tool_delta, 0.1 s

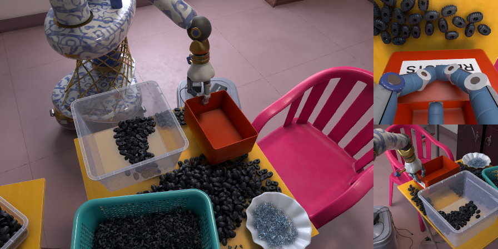R 84 729 684, 11 96 -24, 99 -13 -10, 0, tips 0 -6 145, 6 2 146, -9 5 147. Camera 827, 3 79 62, 100 -4 0

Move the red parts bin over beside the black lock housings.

R473517509497496500536t500524482i468483471m535479468
